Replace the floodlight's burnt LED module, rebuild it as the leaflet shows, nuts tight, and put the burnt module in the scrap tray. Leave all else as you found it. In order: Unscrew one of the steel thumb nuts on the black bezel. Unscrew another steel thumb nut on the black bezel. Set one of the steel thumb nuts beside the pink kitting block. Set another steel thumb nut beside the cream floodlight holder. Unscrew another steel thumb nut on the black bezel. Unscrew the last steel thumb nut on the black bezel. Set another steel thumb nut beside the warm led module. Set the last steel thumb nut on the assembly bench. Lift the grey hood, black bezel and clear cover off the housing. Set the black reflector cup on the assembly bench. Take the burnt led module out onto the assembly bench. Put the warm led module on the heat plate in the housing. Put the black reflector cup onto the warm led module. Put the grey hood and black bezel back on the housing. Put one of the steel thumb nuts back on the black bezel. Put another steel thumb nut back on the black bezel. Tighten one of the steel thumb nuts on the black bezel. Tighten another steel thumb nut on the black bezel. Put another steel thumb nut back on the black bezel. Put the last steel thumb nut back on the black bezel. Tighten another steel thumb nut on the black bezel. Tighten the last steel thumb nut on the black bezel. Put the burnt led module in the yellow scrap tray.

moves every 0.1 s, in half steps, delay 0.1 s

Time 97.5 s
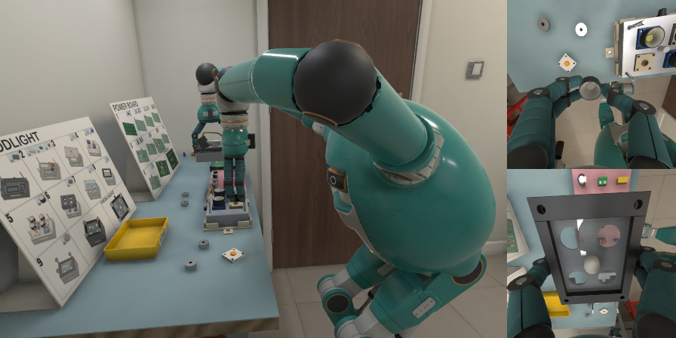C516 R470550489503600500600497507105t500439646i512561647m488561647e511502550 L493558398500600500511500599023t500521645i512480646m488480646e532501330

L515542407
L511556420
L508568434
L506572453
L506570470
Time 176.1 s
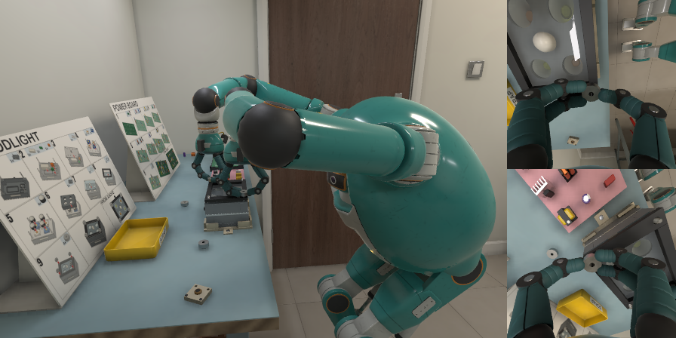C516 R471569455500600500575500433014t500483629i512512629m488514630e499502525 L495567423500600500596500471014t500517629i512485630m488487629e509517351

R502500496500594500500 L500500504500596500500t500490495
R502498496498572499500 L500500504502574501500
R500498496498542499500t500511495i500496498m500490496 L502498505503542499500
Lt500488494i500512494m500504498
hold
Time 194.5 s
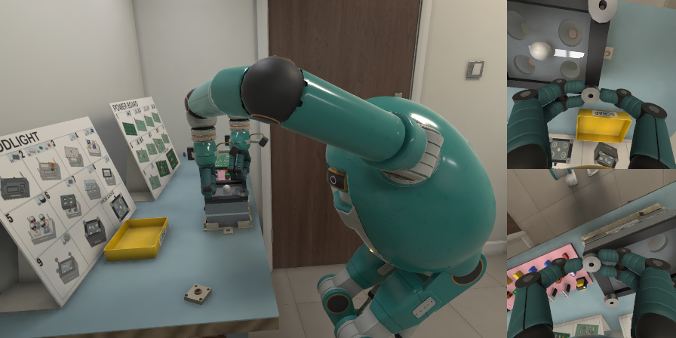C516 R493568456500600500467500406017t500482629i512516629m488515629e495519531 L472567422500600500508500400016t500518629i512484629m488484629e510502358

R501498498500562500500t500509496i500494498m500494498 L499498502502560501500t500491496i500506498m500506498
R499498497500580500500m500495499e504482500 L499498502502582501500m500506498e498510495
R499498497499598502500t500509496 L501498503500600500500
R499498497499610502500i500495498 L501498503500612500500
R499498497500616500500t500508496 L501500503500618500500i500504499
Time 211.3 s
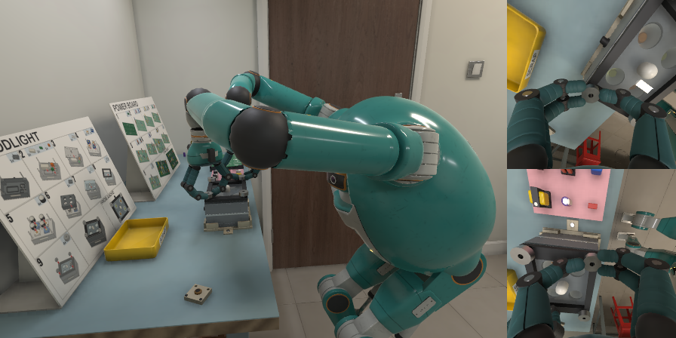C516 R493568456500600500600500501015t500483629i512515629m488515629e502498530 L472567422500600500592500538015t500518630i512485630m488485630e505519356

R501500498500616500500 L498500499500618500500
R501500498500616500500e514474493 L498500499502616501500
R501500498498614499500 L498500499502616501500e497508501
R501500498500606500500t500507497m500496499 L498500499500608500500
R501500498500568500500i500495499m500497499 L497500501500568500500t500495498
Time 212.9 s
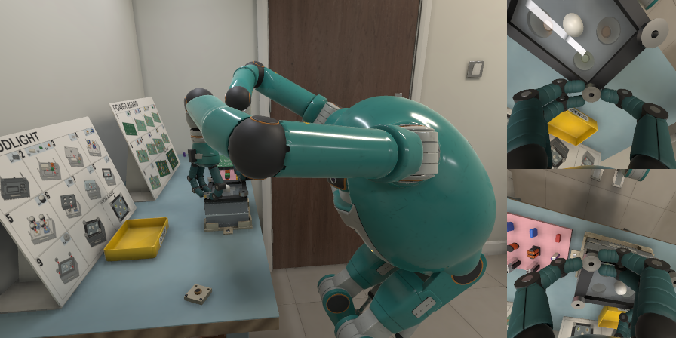C516 R493568456501600500545499411021t500479629i512517630m488517630e504493529 L472567422500600500574500433021t500521630i512483630m488483630e505521356

R498500499501388503500t500499500 L500500500500386500500
R500500500500386500500e490520503 L500500500500384500500
R500500500500386500500m500501500 L500500500500384500500i500499500m500499500
R500500500500384500500t500501500 L500500500500382500500
R500500500502384501500i500501501e492518503 L500500500500384500500
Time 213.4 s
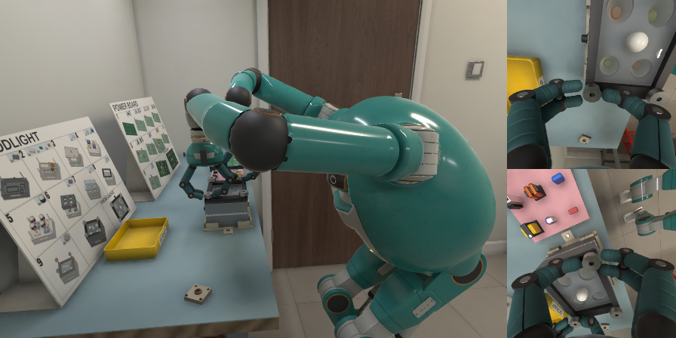C516 R493568456500600500600500494025t500478629i512519630m488520630e501499530 L472567422500600500595500531024t500522629i512480630m488481630e505518356

R498500499502386501500m500501500 L500500500500384500500t500499500
R500500500500386500500 L502500501500384500500m500499500e504482502
R500500500500386500500 L500500500501384498500
R501500503500386500500e494518504 L499500502501384498500
R500500500500384500500 L500500500500382500500m500500501
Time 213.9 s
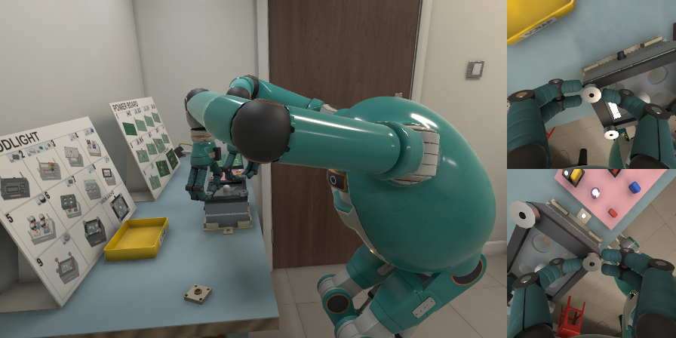C516 R493568456500600500552500585025t500478629i512520631m488520630e499504531 L472567422500600500516500599024t500521629i512480630m488480630e506515356

R500500500500386500500 L500500500500384500500
R501500498500384500500e494516500 L500500500500384500500
R500500500500384500500 L500500500498384499500
R500500500500386500500 L500500500498384499500e506480502
R500502500502386501500 L500500500500384500500
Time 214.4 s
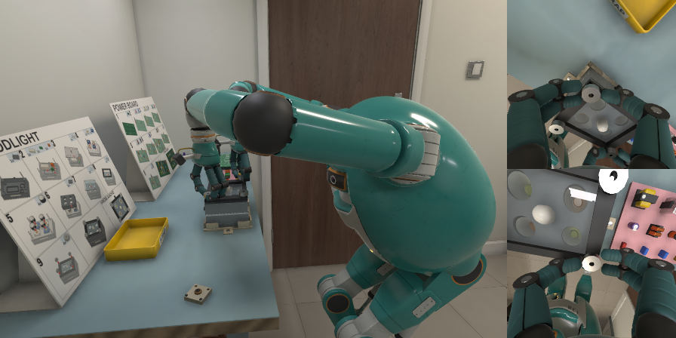C516 R493568456500600500449500586025t500478629i512520631m488521630e497510531 L472567422500600500420500560024t500521629i512480630m488480631e507511357

R500500500499386502500e496516500 L500498500500384500500
R500500500500384500500 L500500500501384498500
R500500500500386500500e496512498 L500500500501384498500
R500500500500384500500 L500500500500382500500
R500500500500384500500 L500500500500384500500
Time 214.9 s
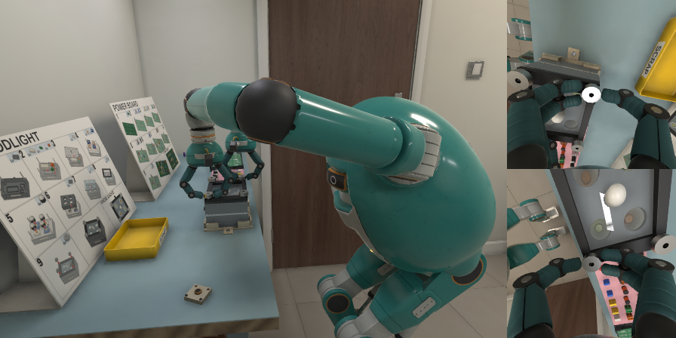C516 R493568456500600500400500496025t500478629i512520631m488521630e496514531 L472567422500600500410500456024t500521629i512480630m488480631e508507357

R500500500500386500500 L500500500498384499500e507478505
R500500500502386501500 L500500500498384499500
R500500500502386501500e496510494 L502500501500384500500
R500500500500392500500 L500500500500392500500
R500500500500432500500 L500498500500432500500
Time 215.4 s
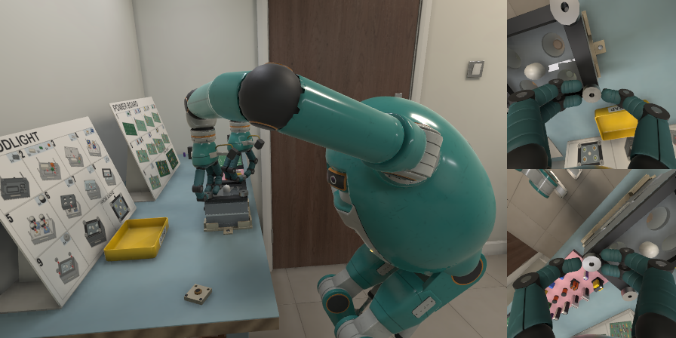C516 R493568456500600500456500410025t500478629i512520631m488521630e495519531 L472567422500600500497500400024t500521629i512480630m488480631e510502358

R500502500
L500500500
hold
Rt500504500i500496500m500496500 Lt500496500i500504500m500504500
Rt500505500i500495500m500495500 Lt500495500m500505500
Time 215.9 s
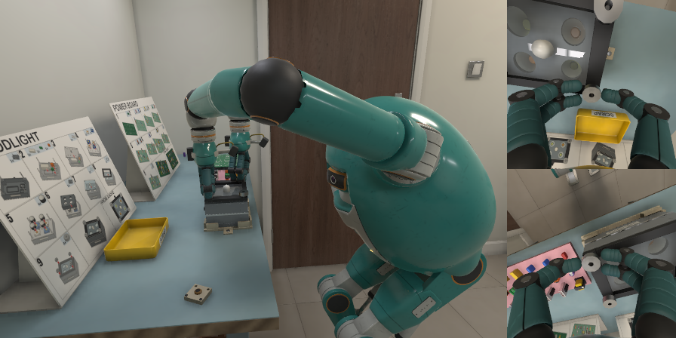C516 R493568456500600500474500403024t500479629i512520631m488520630e495519530 L472567422500600500517500401024t500521629i512480630m488480631e510502358

R500500500500502500500t500500501i500495500 L500500500500502500500t500500501i500505500m500505500
R500500500500504500500t500499500i500495500m500495500 L500500500500504500500t500501500i500505501m500505500
R500500500500508500500t500503498i500498499m500499499 L499500502500508500500t500497498i500502499m500502498
R500500500500520500500t500509495i500495497m500495497 L500502500500520500500t500490494i500505496m500506496
R500500500500538500500t500515492i500491494m500491494 L500502500500538500500t500485491i500509494m500509494
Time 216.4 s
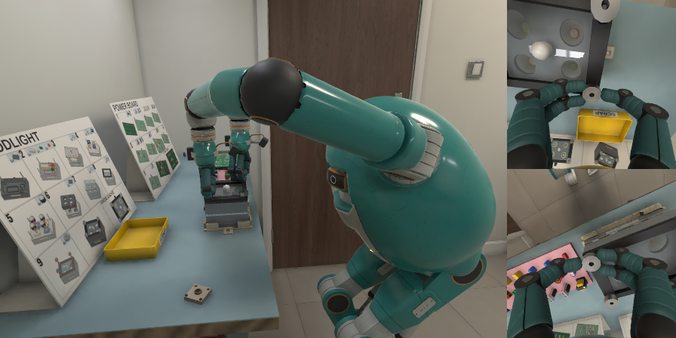C516 R493568456500600500466500406017t500481629i512514630m488516630e495519530 L472567422500600500509500400017t500519629i512485630m488486630e510502358

R500500500500560500500t500514492i500490494m500490494e503488499 L500500500500562500500t500486492m500509495
R499498497498580499500t500514493i500489495m500489495 L499498502500582500500t500486493i500511495m500510496
R499498497498596499500 L499498502502598501500
R498498499500608500500m500490496e506480500 L501498503502610501500m500510496e497510497
R498498499500614500500i500490495 L501498503500616500500
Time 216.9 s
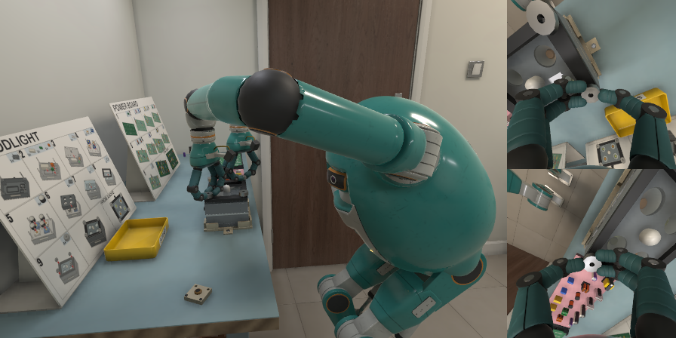C516 R493568456500600500410500456013t500483629i512513630m488513629e496516531 L472567422500600501436500424013t500517628i512486629m488487630e509506357

R498498499499614502500t500512493i500491495m500491496 L501498503500614500500m500509496
R498498499499614502500t500511494i500492496m500492497e504484500 L502500501500614500500t500488494i500509496m500508496
R498498499500614500500m500493497 L502500501500616500500t500489494
R498498499498614499500t500510495i500493497e506480500 L502500501500616500500t500490495m500507497
R498500499498616499500t500509495m500494497 L500500500500616500500i500508496
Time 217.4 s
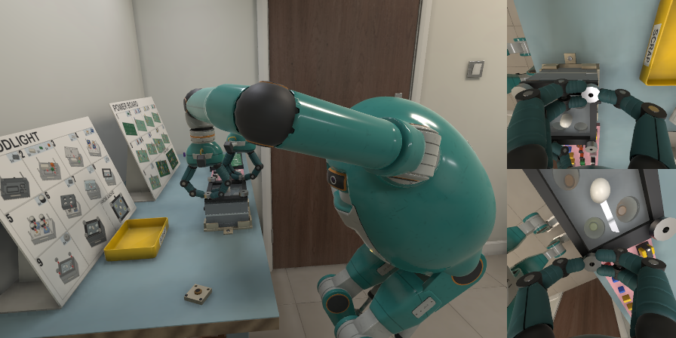C516 R493568456500600500418500557013t500483629i512513630m488514630e497511531 L472567422501600500402501521013t500517629i512486630m488487630e507510357

R500500500500614500500i500494497 L500500500501614503500m500506497
R500500500500614500500t500508496e507478499 L500500500501614503500t500491496e499508497
R500500500500614500500 L500500500500616500500i500507497
R499500502500612500500i500494497m500494497 L500500500500616500500
R500500500500612500500e507480499 L498500499500614500500
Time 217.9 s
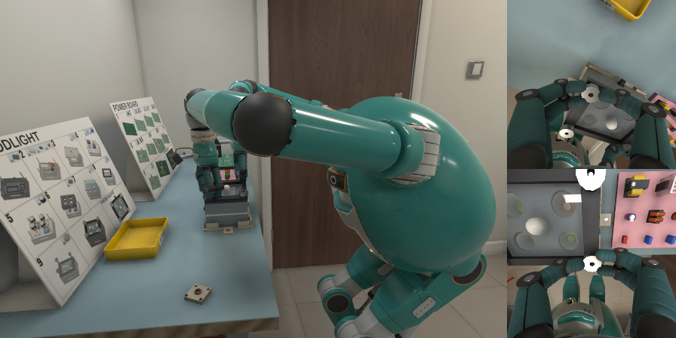C516 R493568456500600500510500599014t500483629i512513630m488514630e499506531 L472567422500600500472500596014t500517629i512486630m488487630e506514356

R500500500500614500500 L498500499500614500500t500492496m500506497
R500500500498612499500 L498500499502614501500e498508499
R500500500498614499500 L498500499502616501500
R500500500500614500500e510476497 L498500499501616503500
R500500500500614500500 L498500499499614502500
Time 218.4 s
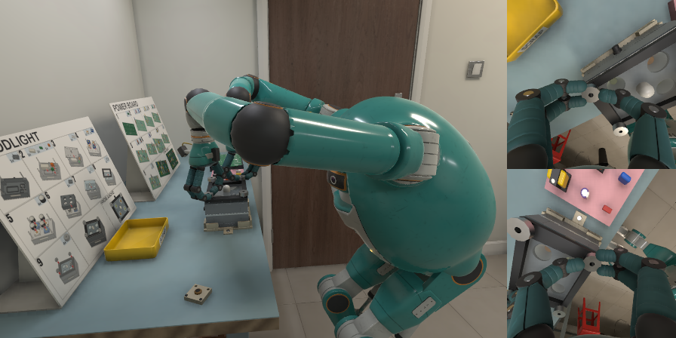C516 R493568456500600500592500539014t500483629i512513630m488514630e501501530 L472567422500600500571500570014t500517629i512486630m488487630e506517356

R500500500500614500500 L498500499500616500500
R500500500500614500500 L497500501500616500500
R501500498500612500500i500495497e511474494 L497500501500614500500e497506501
R501500498498610499500 L497500501500612500500
R501500498498594499500 L497500501502596501500i500506497m500504498
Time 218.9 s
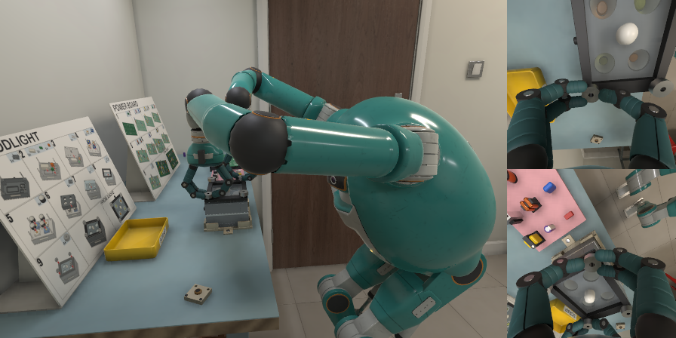C516 R493568457500600500580500440014t500483629i512512630m488514630e503495530 L472567422500600499596500472013t500517629i512486630m488488630e505520356

R499498497500572500500 L498500504502572501500t500492496
R500498496500542500500 L498500504500540500500m500502499
Rt500509495m500491496 L498500504500516500500
R495498496t500510495i500497499m500490496
hold
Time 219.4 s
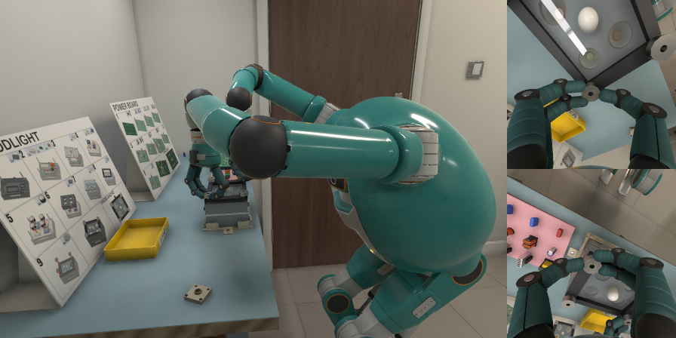C516 R494569457500600500555500417013t500483629i512510629m488516630e504494529 L472567421500600500581500442014t500518629i512485630m488489629e505522356

R495498496500502500500 L500500506500502500500
R495498496500516500500 L500500506500516500500
R496498494500530500500t500508496i500499499m500491496 L500500504500530500500
R493498495499536502500m500492497 L500500504500536500500
R493498495499534502500t500507497i500501500 L501498507500536500500t500491496i500510496m500501500
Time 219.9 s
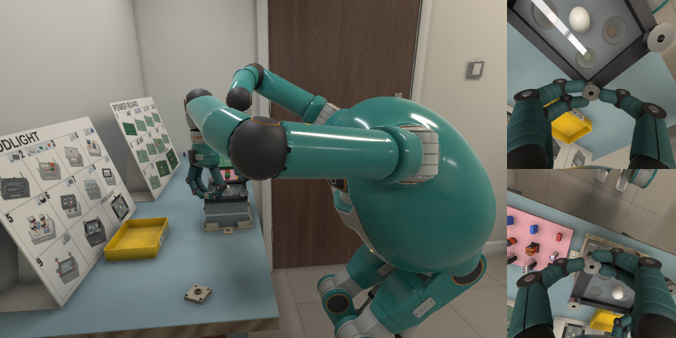C516 R494569457500600500539500408012t500483629i512508629m488516630e505493529 L472567421499600500570500428013t500517629i512484630m488490629e505522356

R493498495500522500500i500502500m500492497 L501498507500524500500
Ri500503501
Rt500506497 Lt500492496i500509496m500498500
Ri500499499m500492496 Lt500493497m500497501
Rt500505497i500498499m500494497 Lt500495498i500506498m500498501
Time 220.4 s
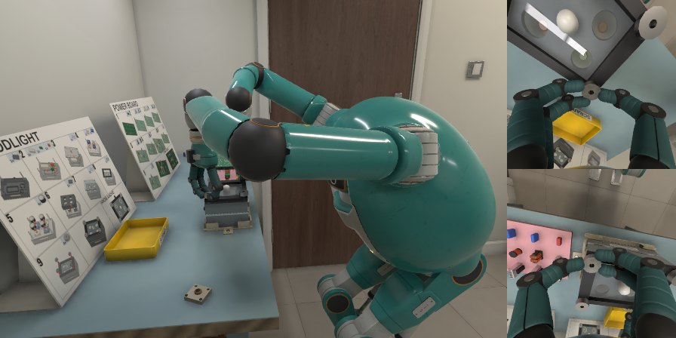C516 R494568457501600500530500405015t500482630i512512630m488516630e505492529 L471567421499600500562500422013t500517630i512483631m488491630e505522356

Rt500502499i500499499m500498499 Lt500498499i500502499m500499500
Rt500499500i500501500m500501500 L504500506t500501500i500499500
Rt500498500i500502500m500503500 Lt500502500i500498500m500498500
Rt500497500i500504500m500504500 Lt500503500i500497500m500496500
Rt500496500i500505500m500505500 Lt500504500i500496500m500494500
R498500499t500494499i500510500m500505500 Lt500512501i500489500m500480501
Rt500496499 Lt500516500i500489500m500477500
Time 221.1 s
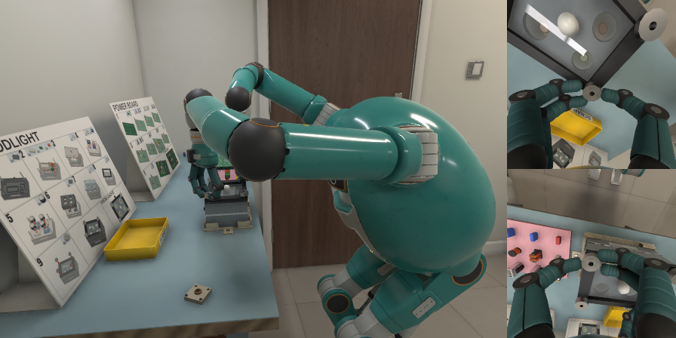C516 R493568456500600500530500405025t500477630i512518630m488521630e505492528 L472567422500600500562500421025t500523630i512478631m488484630e505522356

Rt500499499i500506500 Lt500510500i500492500m500483500
Rt500501500i500502500 Lt500503499m500493500
R502498501 L500496500m500501500
R501482503e509486504 L500476494
R501460507 L501458481500498500500t500499500
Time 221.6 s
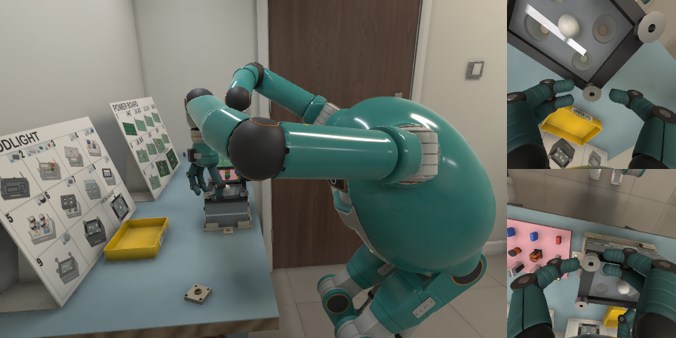C516 R493567456500600500530500405030t500476629i512523630m488523630e505491529 L472565422500600500562500421045t500532629i512470631m488470630e505521356

R504440523 L503462441500488500500e526476459
R506432544 L504480400501476498500e543488427
R510438565500500500500 L505492381500462500500e558494411
R512450583e538514582 L506498375500454500500
R513464594e540526588 L505502377500450500500
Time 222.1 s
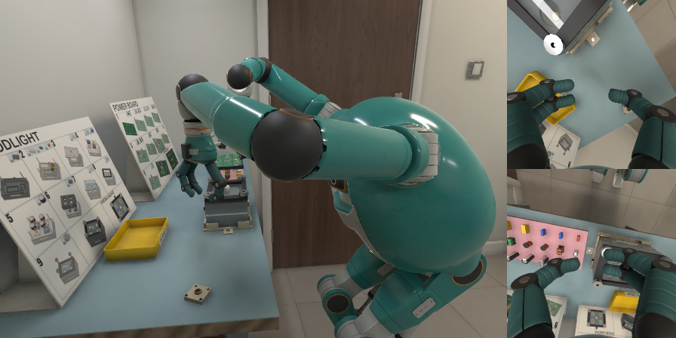C516 R495551470500600499530500405030t500476629i512523630m488523630e514489543 L473560396499600500580501440044t500531629i512470631m488470630e517518338

R513480600e542534587 L505508377499454497500
R515488601e548540584 L507518377498470499500
R513494600 L505530383500486500500
R513500594 L505554398
R511500584 L505570420
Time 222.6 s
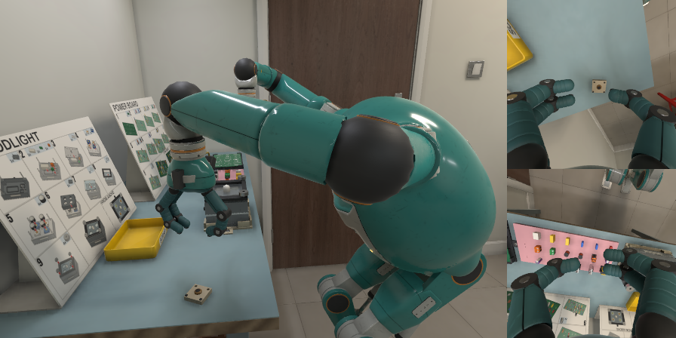C516 R499547497500600499530499405030t500476629i512523630m488523630e529499565 L475567365500600501592501461044t500531629i512470631m488470630e535520321

R508500564 L503568451498500499500
R505500541 L501552481
R502502522 L500530496
hold
hold
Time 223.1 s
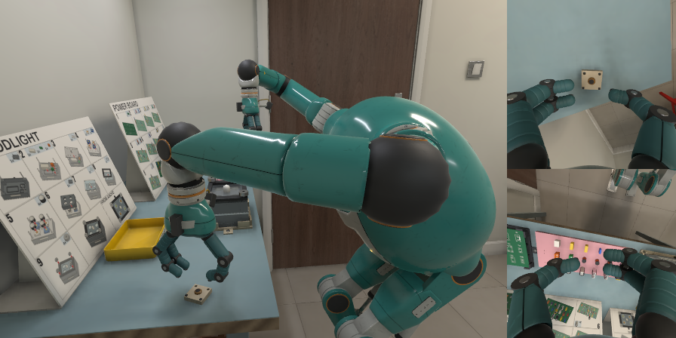C516 R500548507500600500530500405030t500476629i512523630m488523630e536503572 L475578358500600500592500461044t500531629i512470631m488470630e539523319

hold
hold
L501516503
L501532503
L500542500
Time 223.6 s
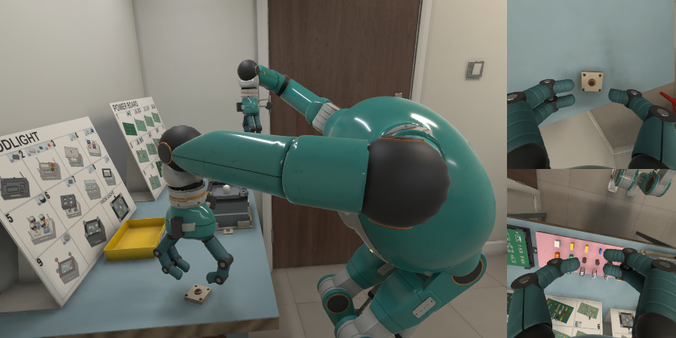C516 R500548507500600500530500405030t500476629i512523630m488523630e536503572 L475582358500600500592500461044t500531629i512470631m488470630e538524319

L501544498
L500534500
L500522500
hold
hold
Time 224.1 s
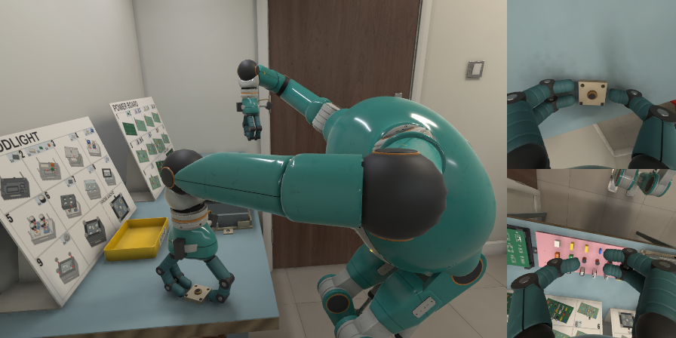C516 R500547507500600500530500405030t500476629i512523630m488523630e536503572 L475589358500600500592500461044t500531629i512470630m488470630e538527318

Lt500495500i500504500m500504500
Lt500494500i500505500
Lm500505500
Li500505500m500505500
Lt500498500i500505500
L500502500t500502500i500500501m500500501
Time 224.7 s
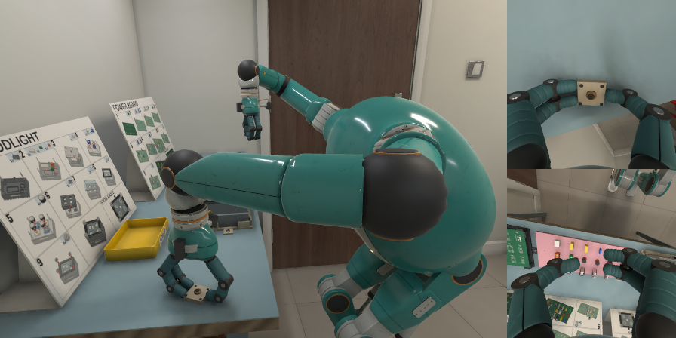C516 R500548507500600500530500405030t500476629i512523630m488523630e536503572 L475589358500600500592500461033t500526630i512476630m488476630e538527318

Lt500500499i500501500m500501500
Lt500497498i500502499m500502499
hold
Lt500494499i500504499m500504499
Lt500495499m500504499
L500496500i500504499
L500490500m500505499
L500480500i500505499
L500474500
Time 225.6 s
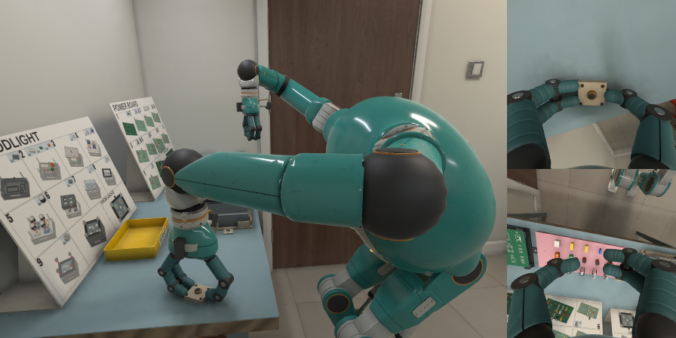C516 R500548507500600500530500405030t500476629i512523630m488523630e536503572 L475588358500600500592500461031t500525629i512476630m488477630e538526318

L500472500
L498472499
L498482499
hold
hold
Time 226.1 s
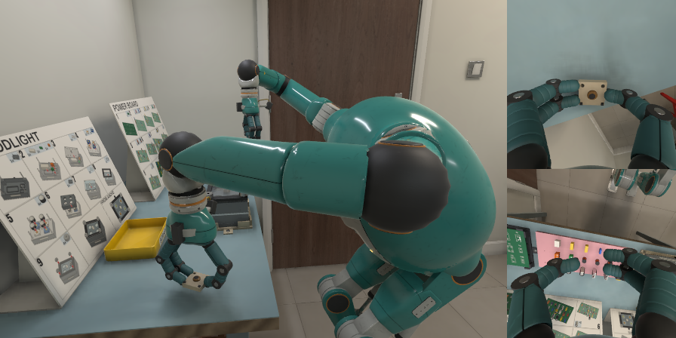C516 R500547507500600500530500405030t500476629i512523630m488523630e536503572 L475582358500600500592500461031t500526629i512477630m488477630e539525319

L499492502500494500500
L498484506500484500500e496488505
L490472513500470500500
L482464523500456500500
L466464540500442500500
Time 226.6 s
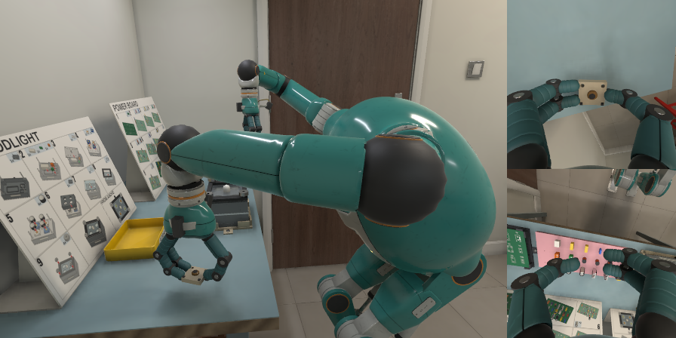C516 R500548507500600500530500405030t500476629i512523630m488523630e536503572 L474577360500600500597500477031t500526629i512477630m488477630e536523321

L456470555500428500500
L443478570500418500500
L437486580500412500500
L434494583498410499500e428496574
L434498583500406500500
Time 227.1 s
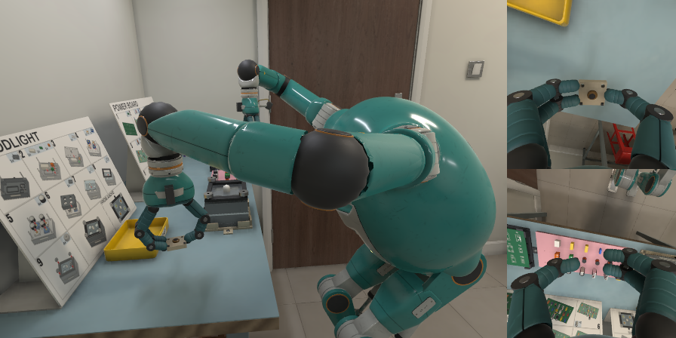C516 R500547507500600500530500405030t500476629i512523630m488523630e536503572 L460571377500600500588500548031t500526629i512477630m488477630e517523336

R500500500 L434500583499408502500
L437502580499412502500
L441500575499418502500
L447500565500426500500
L456500553500440500500
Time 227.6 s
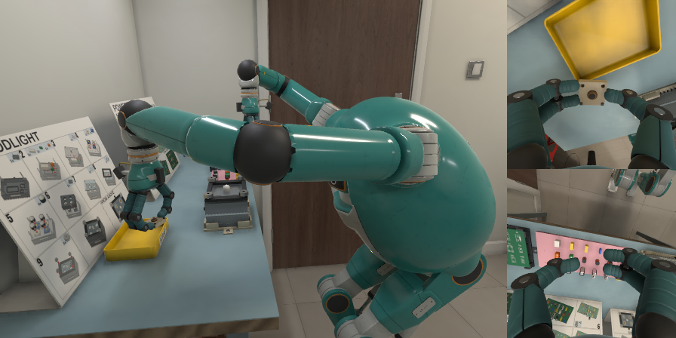C516 R500547507500600500530500405030t500476629i512523630m488523630e536503572 L443571399501600500525500597031t500526629i512477630m488477630e503523360

L466500540499456502500
L479500526499472502500
L489500515499484502500
L495500507501492503500
hold
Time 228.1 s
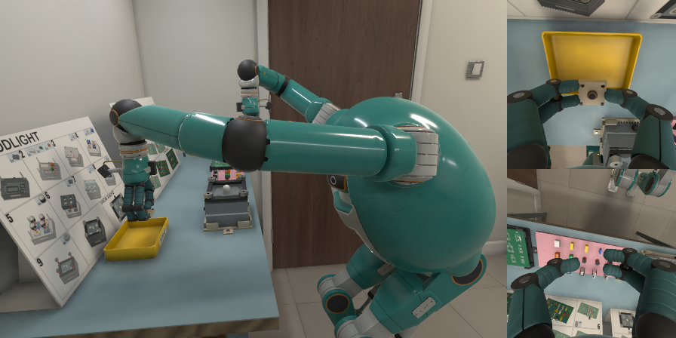C516 R500547507500600500530500405030t500476629i512523630m488523630e536503572 L436571407500600499494501600031t500526629i512477630m488477630e500523370

hold
hold
L502522496
L502548494
L503568493
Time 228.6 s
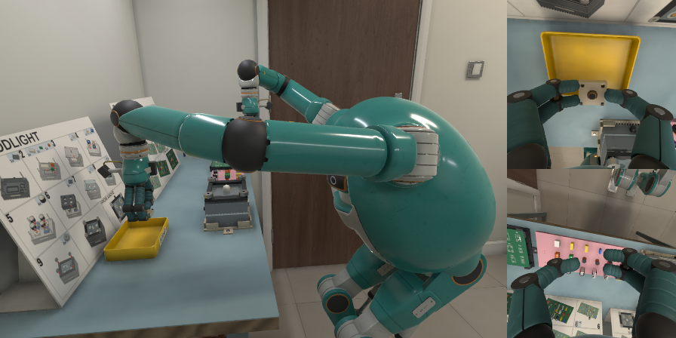C516 R500547507500600500530500405030t500476629i512523630m488523630e536503572 L436574407500600500493500600031t500526629i512477630m488477630e500525368

L504572495
L503556497
L500534500
L500514500
L500506500
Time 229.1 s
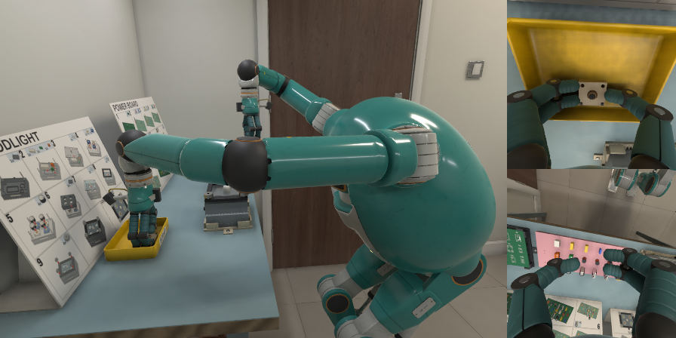C516 R500547507500600500530500405030t500476629i512523630m488523630e536503572 L437588406500600500493500600031t500526629i512477630m488477630e500531366

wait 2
Lt500497499i500502499m500502499
Lt500499500i500501500m500501500
Lt500502500i500498500m500498500
Lt500503500i500497500m500497500
Lt500503500i500496500m500496500
hold
Lt500502500
Li500498501m500498501
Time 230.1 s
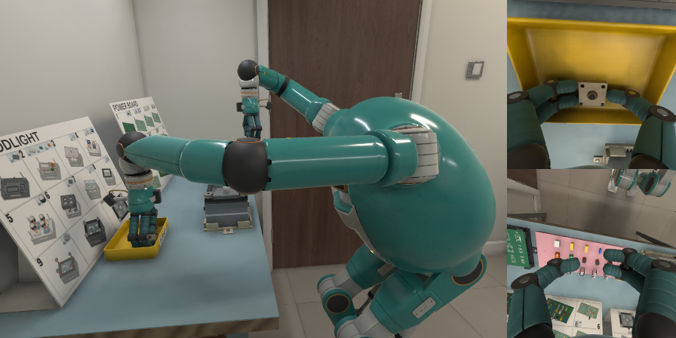C516 R500547507500600500530500405030t500476629i512523630m488523630e536503572 L437588406500600500494500600038t500529629i512474630m488474629e500531366

L501492498t500502500i500498501m500498501
L501472498
L500450500t500500501
L500438500
L508428497t500499500
L520418489t500499500
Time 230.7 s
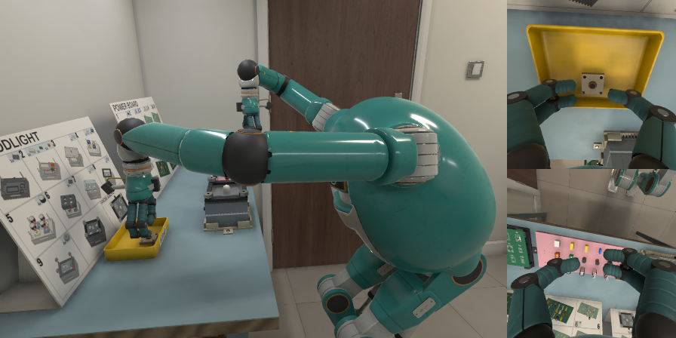C516 R500547507500600500530500405030t500476629i512523630m488523630e536503572 L437577406500600500494500600040t500530630i512472630m488472630e501525366

L536418480
L553426472
L566442465e533466436
L575456459e540470430
L580466457499500497500
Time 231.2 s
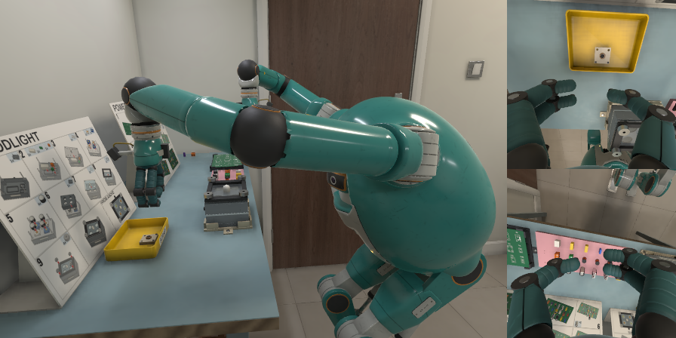C516 R500547507500600500530500405030t500476629i512523630m488523630e536503572 L450558399499600500494500600040t500529629i512472630m488472630e509515351

L583476456
L585484455
L585490455
L572494461
L555498471
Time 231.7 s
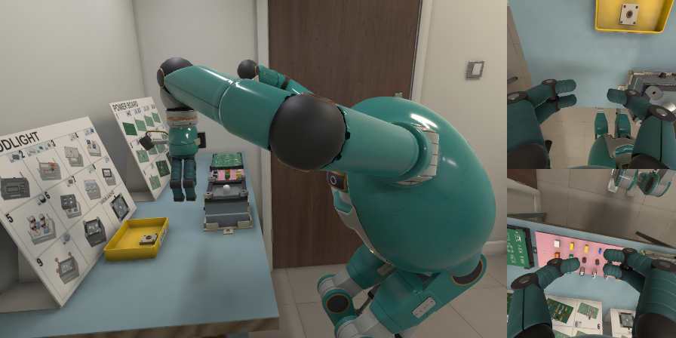C516 R500547507500600500530500405030t500476629i512523630m488523630e536503572 L472552387499600499494501600040t500529629i512472630m488472630e523513333

L533502483
L514502493
hold
hold
hold
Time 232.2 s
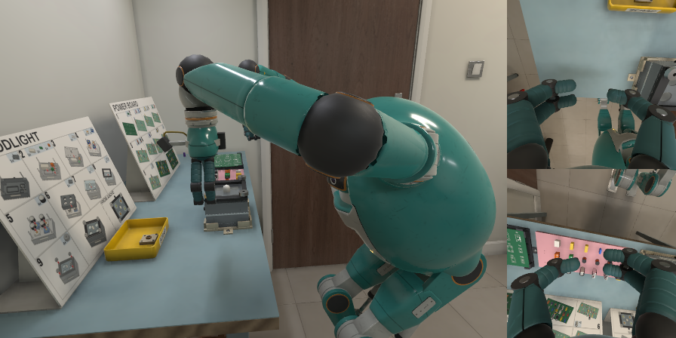C516 R500547507500600500530500405030t500476629i512523630m488523630e536503572 L479552384500600499494500600040t500529629i512472630m488472630e526513330

hold
hold
hold
hold
hold
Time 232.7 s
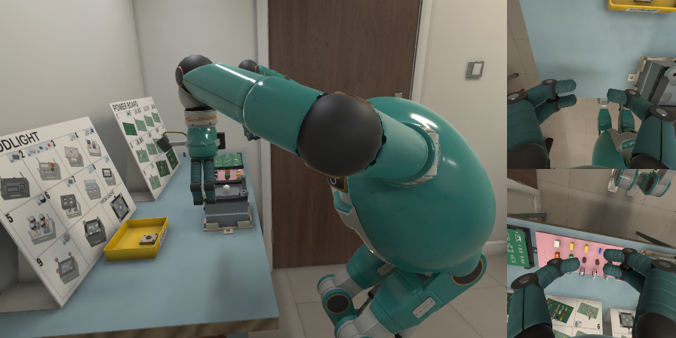C516 R500547507500600500530500405030t500476629i512523630m488523630e536503572 L479553384500600499494501600040t500529629i512472630m488472630e526513330

hold
hold
hold
hold
hold
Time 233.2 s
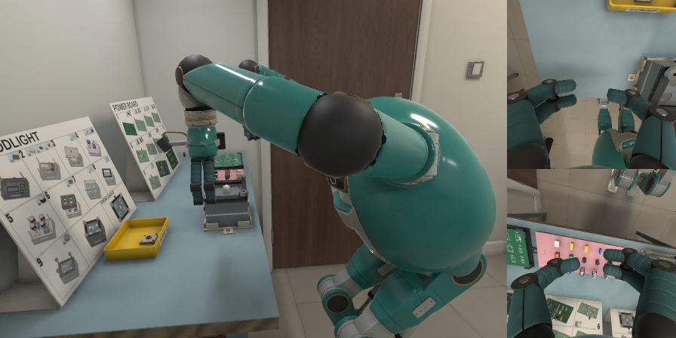C516 R500547507500600500530500405030t500476629i512523630m488523630e536503572 L479553384500600499494501600040t500529629i512472630m488472630e526513330

done
